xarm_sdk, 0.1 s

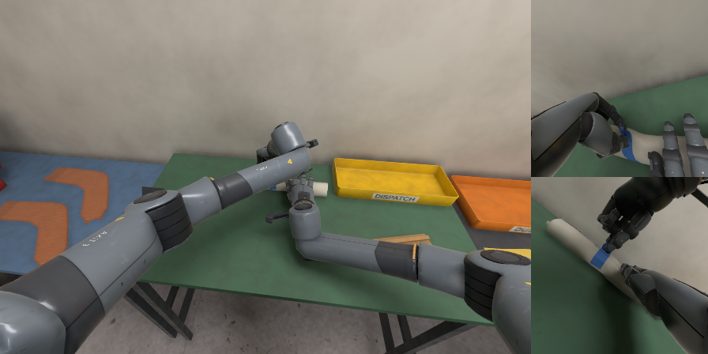R 639 -47 -15, 35 -2 -94, 94 -6 35, 27, tips 54 105 74, 33 143 97, 6 153 101, -22 144 97. L 708 43 58, -7 1 -100, -84 -54 6, 0, tips 17 -35 124, 25 -58 124, 6 -44 75, -13 -40 66. Base. Camera 130 8 607, 71 7 -70, 10 -100 0
right.set_servo_cartesian([639.3, -47.3, -15.2, 159.6, -0.2, 86.6])
right.set_gripper_position(236)
right.move_thumb(53.6, 104.7, 74.0)
right.move_index(33.3, 142.6, 96.8)
right.move_middle(5.6, 153.2, 101.5)
right.move_ring(-21.8, 144.1, 97.5)
left.set_servo_cartesian([708.1, 43.0, 57.7, 176.7, 2.5, -57.4])
left.set_gripper_position(0)
left.move_thumb(17.3, -34.9, 123.7)
left.move_index(24.5, -58.3, 123.6)
left.move_middle(5.6, -43.5, 74.7)
left.move_ring(-13.1, -40.2, 66.4)
base.move(0.0, 0.0, 0.0)

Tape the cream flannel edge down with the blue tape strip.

right.set_servo_cartesian([639.8, -49.0, -19.6, 160.4, 0.3, 86.3])
right.set_gripper_position(235)
right.move_thumb(52.5, 104.7, 74.0)
right.move_index(32.9, 142.6, 96.8)
right.move_middle(5.6, 152.5, 102.1)
right.move_ring(-21.6, 143.7, 98.2)
left.set_servo_cartesian([712.0, 45.4, 56.5, 176.7, 2.5, -57.4])
left.set_gripper_position(88)
left.move_thumb(16.3, -27.9, 123.7)
left.move_index(25.5, -72.3, 123.6)
left.move_middle(5.6, -43.4, 74.9)
left.move_ring(-13.3, -40.1, 66.4)
